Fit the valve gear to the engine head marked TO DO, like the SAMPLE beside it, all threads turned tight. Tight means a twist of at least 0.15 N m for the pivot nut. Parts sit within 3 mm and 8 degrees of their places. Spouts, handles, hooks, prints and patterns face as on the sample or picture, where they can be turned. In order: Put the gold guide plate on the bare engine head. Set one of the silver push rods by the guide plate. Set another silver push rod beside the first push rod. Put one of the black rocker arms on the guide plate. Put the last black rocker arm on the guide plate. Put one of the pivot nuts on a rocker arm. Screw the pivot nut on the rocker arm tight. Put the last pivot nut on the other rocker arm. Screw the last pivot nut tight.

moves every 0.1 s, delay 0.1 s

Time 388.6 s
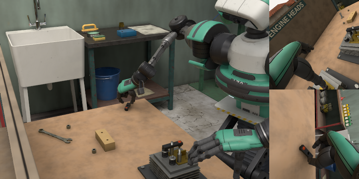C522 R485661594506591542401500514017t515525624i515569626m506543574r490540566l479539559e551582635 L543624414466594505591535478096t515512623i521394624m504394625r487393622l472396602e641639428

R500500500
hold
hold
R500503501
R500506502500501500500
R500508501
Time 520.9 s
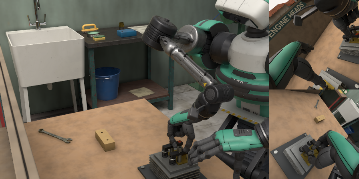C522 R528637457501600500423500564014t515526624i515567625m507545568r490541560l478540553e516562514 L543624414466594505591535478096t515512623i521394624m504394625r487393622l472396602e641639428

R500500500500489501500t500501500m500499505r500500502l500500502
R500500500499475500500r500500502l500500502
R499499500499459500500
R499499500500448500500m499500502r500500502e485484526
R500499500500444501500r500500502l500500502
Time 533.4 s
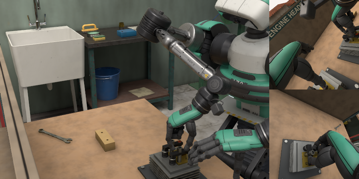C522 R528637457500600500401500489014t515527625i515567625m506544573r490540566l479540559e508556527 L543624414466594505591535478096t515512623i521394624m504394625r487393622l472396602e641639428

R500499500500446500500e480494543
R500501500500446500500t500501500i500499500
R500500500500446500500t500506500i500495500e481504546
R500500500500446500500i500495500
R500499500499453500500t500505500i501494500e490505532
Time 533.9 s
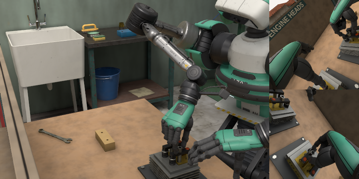C522 R528637457500600501452501413009t515530625i515564626m506544574r490540566l479540559e499556548 L543624414466594505591535478096t515512623i521394624m504394625r487393622l472396602e641639428

R499499499499465499500t500505500i501494500
Rt500499500i501494500
R500500499500503499500t500502499i500498499
R500500500500524500500t500508498i500495498m500500499r500500499
R500500501500541500500t501513496i501491496m500500497r500500497l500500497e507495477
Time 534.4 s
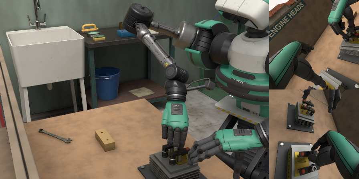C522 R528637457500600500483500401005t515532625i516559626m506544574r490540566l479540559e498557552 L543624414466594505591535478096t515512623i521394624m504394625r487393622l472396602e641639428

R499500500500551500500t502515496i502488496
R499500500500555500500t502513496m500500497r500500497e517493457
R499500500499555500500i502488496m500500497r500500497l501501498
R500499500500555501500m500500497l501501498e522498455
R500499501500554500500m500500497r500500497l501501498
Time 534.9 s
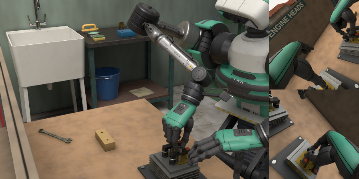C522 R528637457501600499413500451003t515534624i516558625m506544570r490540562l479540555e506555532 L543624414466594505591535478096t515512623i521394624m504394625r487393622l472396602e641639428

R500500501501554500500m500500497l500500498e522508460
R500500501501555500500m500500497r500501497l500500498
R501500501500555500500i502489496r500500498e519512470
R501500501500547500500t501506498i501495498r500500499
R501499501500535500500t500499500i499500500m500500502r500500502l500500501
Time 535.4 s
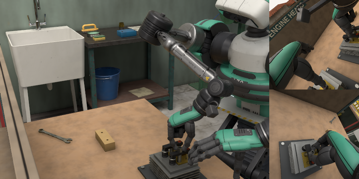C522 R528637457500600499409500542003t515534624i516558625m507544566r490541558l479541553e515560516 L543624414466594505591535478096t515512623i521394624m504394625r487393622l472396602e641639428

R500499501500521500500i500501500m500500502r500500502
R500500501500509500500t500498500i500501500r500500501
Rt500498500i500502500
Rt500497500i499503500
R500500500500500500500t500496500i499506500m500500502r500500502l501499502
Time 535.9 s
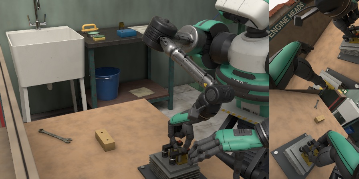C522 R528637457500600500423500564007t515530625i516561625m507544568r490540560l478541554e516563514 L543624414466594505591535478096t515512623i521394624m504394625r487393622l472396602e641639428

Rl501498503
Rm500500502
Rm500500502r500500502l500499502
R500499500500496500500t500501500m500500502r500500502l500500502
R500499500500488500500m499500502r500500502l500500502
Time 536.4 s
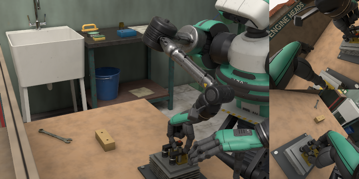C522 R528637457500600500424500565013t515527625i515566625m507544570r490540562l479539557e516563514 L543624414466594505591535478096t515512623i521394624m504394625r487393622l472396602e641639428

R500499500500476500500i500499500m499500502r500500502
R500500500500463500500r500500502l500500501e491487516
R500499500500454500500m500500502l500500501
R500499500500451500500
R500500500500451500500e483488531
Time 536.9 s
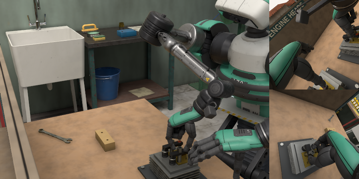C522 R528637457500600500401500513012t515528625i515566626m506544573r490540566l479539559e511557522 L543624414466594505591535478096t515512623i521394624m504394625r487393622l472396602e641639428

R499500500500451500500
R500500500500456500500
R500499500500465500500e486497529
R500500500500477500500
hold
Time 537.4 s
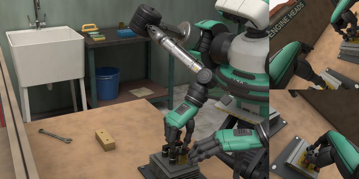C522 R528637457500600500418500443012t515528625i515566625m506544574r490540566l479539559e504555537 L543624414466594505591535478096t515512623i521394624m504394625r487393622l472396602e641639428

hold
hold
R500500500500496500500t500505500i500495500
R500500500500492500500
Rt500505500i500494500
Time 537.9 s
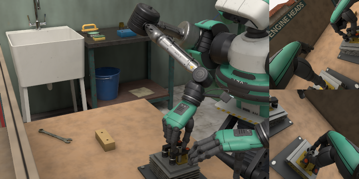C522 R528637457500600500424500435007t515531625i515562626m506544574r490540566l479539559e503555539 L543624414466594505591535478096t515512623i521394624m504394625r487393622l472396602e641639428

R500499501500500500500t500505500i501494500
R500499500500503500500t500500499i501494500
R500500500500504500500t500507498i501493498
R500500500t502522492i504479491m500500498r500500498l500501498
Rt504535484i506468482m500500497r500500497l501500497
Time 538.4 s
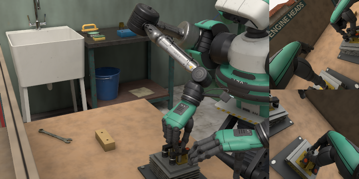C522 R528637457500600500423500437003t515533624i517558626m506544574r490540565l479539559e503555538 L543624414466594505591535478096t515512623i521394624m504394625r487393622l472396602e641639428

Rt505538480i506465478m500500497l501501497
Rt508538481i505465479m500500497r500500497l501501497
R500499500500501500500m500500497r500500497
R499499501500507500500m500500497l500500498
R500499501500513500500t511538480i507466480m500500497r500500497l500500498
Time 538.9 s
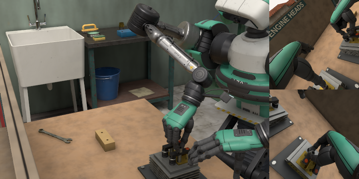C522 R528637457500600500421500439001t511534624i516556625m506544569r491540560l479540554e503555537 L543624414466594505591535478096t515512623i521394624m504394625r487393622l472396602e641639428

R500499501500517500500
R500499501500518500500m500500497r499501497l500501498e508497486
R500499501500518500500
R500499501500518501500m500500497
R500499501500518500500t510538480r500501499l500501499
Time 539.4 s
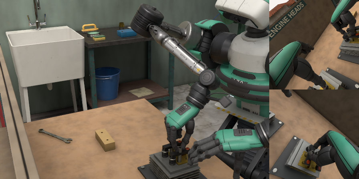C522 R528637457500600500406500466001t513535624i516557625m506544565r490541557l479541552e507555530 L543624414466594505591535478096t515512623i521394624m504394625r487393622l472396602e641639428

R500499501500517500500
R500499501500517500500
R500499501500517500500t510538480m500501499r500502499
R500499501500518500500e509501487
R500499501500518500500
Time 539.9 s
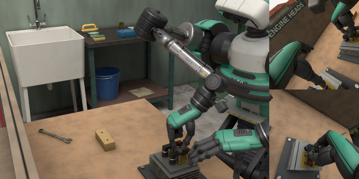C522 R528637457500600500400500496002t513535624i516557625m506545563r490543556l478542551e510557524 L543624414466594505591535478096t515512623i521394624m504394625r487393622l472396602e641639428

R500499501500517500500
R501499501500517500500
R501499501500517500500t510538480
R501499501500517500500
R500499501500517500500
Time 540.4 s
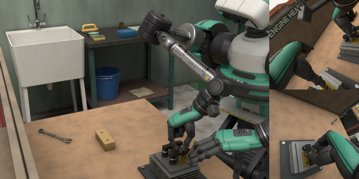C522 R528637457500600500404500526002t515534624i516557625m506545563r490543556l478542551e513559519 L543624414466594505591535478096t515512623i521394624m504394625r487393622l472396602e641639428

R500499500500518500500
R500499500500518500500
R500499500500517500500
R500499500500517500500e505503493
R500499500500517500500
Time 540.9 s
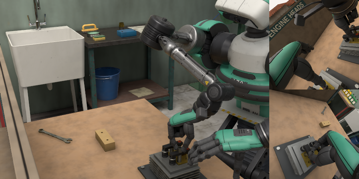C522 R528637457500600500416500554002t516534624i516557625m506545563r490543556l478542551e515562515 L543624414466594505591535478096t515512623i521394624m504394625r487393622l472396602e641639428

R500499500500518500500
R500499500500518500500
R501499501500518500500
R501499501500516500500
R500499500500510500500
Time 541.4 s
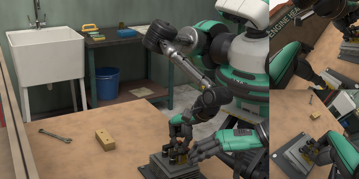C522 R528637457500600500435500576002t516534624i516557625m506545563r490543556l478542551e516565512 L543624414466594505591535478096t515512623i521394624m504394625r487393622l472396602e641639428

R500499500
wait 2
Rt504521492i503481492
Rt499500500i500499500
Rt500499500i500501500
R501499500t500499500i500501500
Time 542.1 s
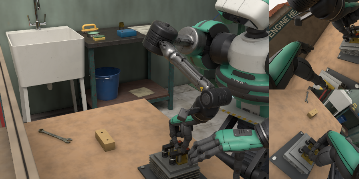C522 R528637457500600500439500579005t515532625i516559626m506545563r490543556l478542551e516566512 L543624414466594505591535478096t515512623i521394624m504394625r487393622l472396602e641639428

R501499500t501499499i500501499
Rt501498499i500502499
Rt500494500i499507500m500498503r500498504l500498502
R500499500t500496501i499508500m500499504r500499503l501497503
Ri500504500m500499507r500498507l500498505
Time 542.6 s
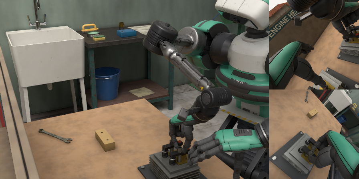C522 R528637457500600500439500579012t515528624i515566625m506544565r490542559l478540553e516566512 L543624414466594505591535478096t515512623i521394624m504394625r487393622l472396602e641639428

Rm500500505r500500504
R500500501500499500500i500499500r500500504l500500502
R500500501500493500500m500500502r500500502l501500502
R500500501500483500500m500500502r500500502e500486506
R499499500500468500500m500500502l500500502
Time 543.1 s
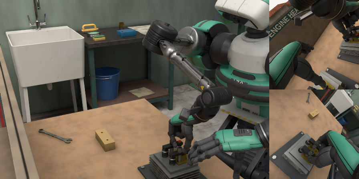C522 R528637457500600500431500572013t515527625i515567625m506544571r490541564l479539558e516564513 L543624414466594505591535478096t515512623i521394624m504394625r487393622l472396602e641639428

R499499500500455500500m500500502r500499501l500500502e493479517
R500500500500448500500m500500502r500499501
R500499500500447500500m500500502
R500499500500447500500r500500501
R499499499500447500500
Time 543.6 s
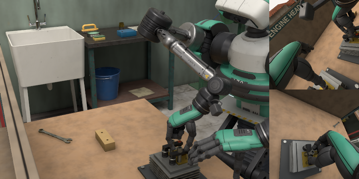C522 R528637457500600500400500504013t515527625i515566625m507543574r490540566l479539559e512557521 L543624414466594505591535478096t515512623i521394624m504394625r487393622l472396602e641639428

R500500499500447500500
R500499500500447500500e479498543
R500500500500447500500
R500499500499449500500
R500500500499458500500e488506533
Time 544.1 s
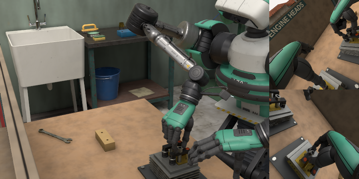C522 R528637457500600500445500417013t515527625i515566625m507543574r490540566l479539560e500556545 L543624414466594505591535478096t515512623i521394624m504394625r487393622l472396602e641639428

R499500500499470500500
R499500499500484500500
hold
hold
hold
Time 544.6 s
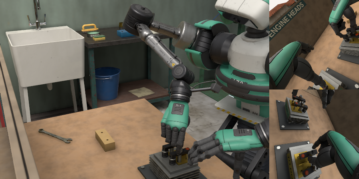C522 R528637457500600500470500404013t515527625i515566625m507543574r490540566l479539560e498557551 L543624414466594505591535478096t515512623i521394624m504394625r487393622l472396602e641639428

R500500501500493499500t500506499i500496500
R500500501500487499500
Rt500505500i500495500
R500500500500498500500t500504500i501495500
R500500500500503500500t500498500i501495500
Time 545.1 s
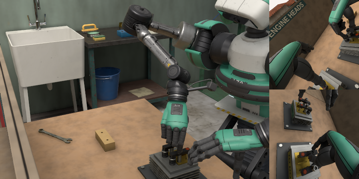C522 R528637457501600500481500402005t515532625i516561625m507543574r490540566l479539560e497558553 L543624414466594505591535478096t515512623i521394624m504394625r487393622l472396602e641639428

R500500500500504500500i501495500
Rt500508498i500494498
Rt502524492i503480491m500500498r500500497l500500498
Rt504534486i506470484m500500497l501500497
R500499500t503533485i506470484m500500497r500500497
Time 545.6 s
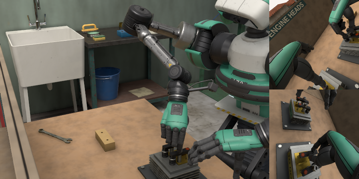C522 R528637457501600500478500403001t516534624i516558625m507544572r490540564l479539558e497558553 L543624414466594505591535478096t515512623i521394624m504394625r487393622l472396602e641639428

R500499500500501500500i506469484m500500497r500500497l501501497
R500499500500507500500t503532485m500500497r500500497
R500499500500513500500t504534484i507468482m500500497r500500497l500500498
R500499499500517500500t504536481i507465479m500500497r500500497l500500498e504495489
R500499500500517500500m500500497l500500498
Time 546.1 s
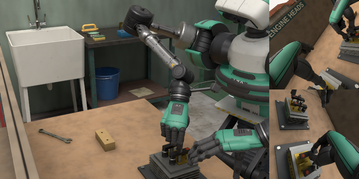C522 R528637457501600500463500407001t514535624i516557625m507544568r491540560l479540554e498558550 L543624414466594505591535478096t515512623i521394624m504394625r487393622l472396602e641639428

R499499500500517501500t506537481i507466480m500500497r500501497l500501498
R499499500500518500500m500500497l500501498
R499499500500518500500
R499499500500518500500t510536481m500501498r499501499l500501499e505496487
R499499501500517501500
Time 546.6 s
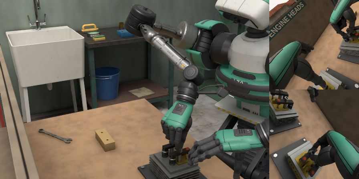C522 R528637457501600499437500423000t510535624i517556625m507544564r490541557l478541551e500556543 L543624414466594505591535478096t515512623i521394624m504394625r487393622l472396602e641639428

R499499501500517500500
R499499501501518500500
R499499501501518500500t514536481i506468481r500501499e508495485
R499499502501518500500
R499499502500518500500
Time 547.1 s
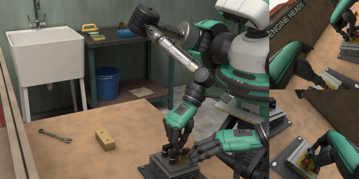C522 R528637456501600500416500445000t508536623i517556625m507545563r490543556l478542551e504555536 L543624414466594505591535478096t515512623i521394624m504394625r487393622l472396602e641639428

R499499502500518500500t517536481
R499499502501518500500
R499499502501518500500
R499499503501517500500t519537480i506469482
R500499503500513500500
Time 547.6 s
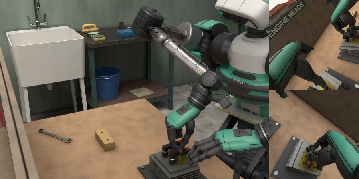C522 R528637456500600499404500473000t507536623i517556624m507545563r490543556l478542551e507556529 L543624414466594505591535478096t515512623i521394624m504394625r487393622l472396602e641639428

R500499503501509500500
R500499503501507500500
R500499501500500500500t521537479
hold
hold
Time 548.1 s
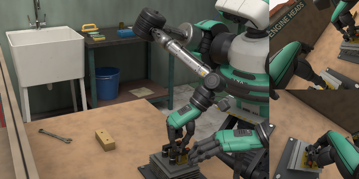C522 R528637456500600499402500479000t507536623i517556624m507545563r490543556l478542551e507557527 L543624414466594505591535478096t515512623i521394624m504394625r487393622l472396602e641639428

Rt523538479i506470483
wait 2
R500499502501505500500
R500499502501510500500
R500499502501512500500
R500499502501509500500
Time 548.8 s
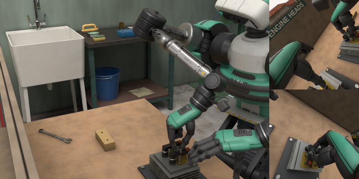C522 R528637456500600500401500487000t508536623i517556625m507545563r490543556l478542551e508558525 L543624414466594505591535478096t515512623i521394624m504394625r487393622l472396602e641639428

R500499502501507499500
R500499502500506499500
R500499501500499500500
hold
hold
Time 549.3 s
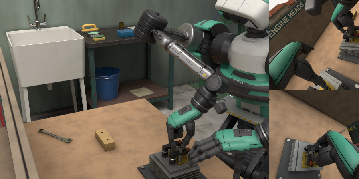C522 R528637456500600500400500492000t508536623i517556624m507545563r490543556l478542551e509558525 L543624414466594505591535478096t515512623i521394624m504394625r487393622l472396602e641639428

hold
hold
R500499501500504500500
R500499502500508500500
R500499502500510500500
R500499501500500500500
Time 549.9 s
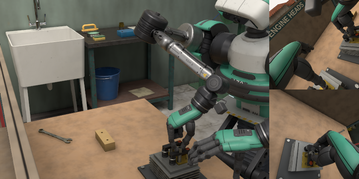C522 R528637457500600500400500499000t507536623i517556624m507545563r490543556l478542551e509559523 L543624414466594505591535478096t515512623i521394624m504394625r487393622l472396602e641639428

hold
R500499501
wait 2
Rt521537480i506471484
Rt512519494i502485494
Rt500499500i500500501
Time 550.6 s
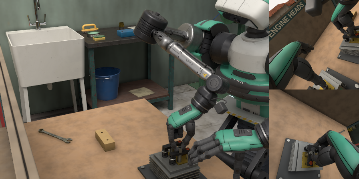C522 R528637457500600500400500495000t508535623i517556625m507545563r490543556l478542551e509559524 L543624414466594505591535478096t515512623i521394624m504394625r487393622l472396602e641639428

Ri500501500
Rt501499500i500501500
Rt501499500i499501499
Rt501498499i499502499
Rt505493500i499508499m500500502r500498503l501498502
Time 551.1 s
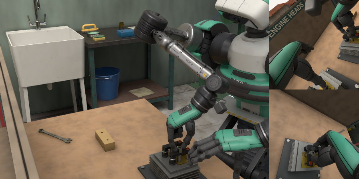C522 R528637457500600500400500496005t507532623i517559625m507545563r490543556l478542551e509559524 L543624414466594505591535478096t515512623i521394624m504394625r487393622l472396602e641639428

Rt507494501i499509500m500499507r500498506l501498505
Rt505497501i499505501m500499505r500499504l501498505
Rt503500501i499500501m499500506r500500506l500499503
Rm499500505l500500502
Rt501501500m500500505r500500504l500500502
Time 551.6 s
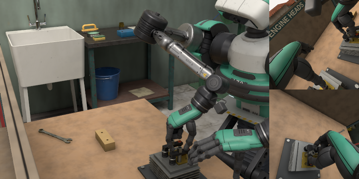C522 R528637457500600500400500496014t514527624i515567625m506544570r490541563l479539556e509559524 L543624414466594505591535478096t515512623i521394624m504394625r487393622l472396602e641639428

R500499500m500500502
Rm500500501l500500502
Rm500500501
R500499501
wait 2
R500499500
R500496500
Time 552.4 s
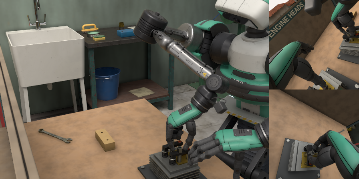C522 R528637457500600500400500496012t514528624i515566625m506544574r490541566l478539559e509559524 L543624414466594505591535478096t515512623i521394624m504394625r487393622l472396602e641639428

R500491500
R499485502499499501500
R496480504499498501500t501497500i500503500
R490478509498496503500t501491500i500509500
R483480514496493505500t500487500i500513500e491484529
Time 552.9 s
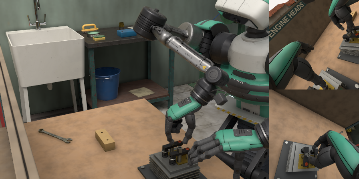C522 R526629458498600498400498493017t515524624i515569625m506544574r490541566l478539559e508555529 L543624414466594505591535478096t515512623i521394624m504394625r487393622l472396602e641639428

R475483521494489508500t500490500
R470487525493487509500
R468490528492486510500
R467491529492486510500e486499560
R467491529492486510500e489503565
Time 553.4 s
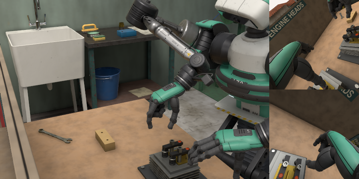C522 R511623470484597483406480473032t515514624i515579625m506544574r490541566l478539559e501551554 L543624414466594505591535478096t515512623i521394624m504394625r487393622l472396602e641639428

R468490528492486510500e492511569
R471492526492487509500e495520568
R475494522493489508500e497530562
R481495515495492506500e499531547
R487497509498495504500e500523531
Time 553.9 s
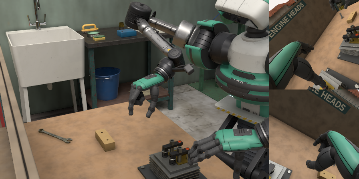C522 R497619481476591467417463458032t515514624i515579625m506544574r490541566l478539559e499562585 L543624414466594505591535478096t515512623i521394624m504394625r487393622l472396602e641639428

R494498504499498502500
R498499501
hold
hold
hold
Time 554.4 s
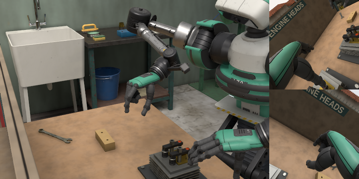C522 R495618482475591466419461456032t515514624i515579625m506544574r490541566l478539559e499564588 L543624414466594505591535478096t515512623i521394624m504394625r487393622l472396602e641639428

hold
hold
hold
hold
hold
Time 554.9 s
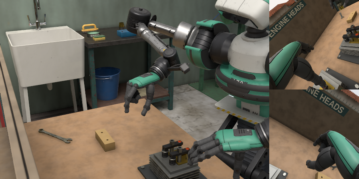C522 R495618482475591466419461456032t515514624i515579625m506544574r490541566l478539559e499564588 L543624414466594505591535478096t515512623i521394624m504394625r487393622l472396602e641639428

done
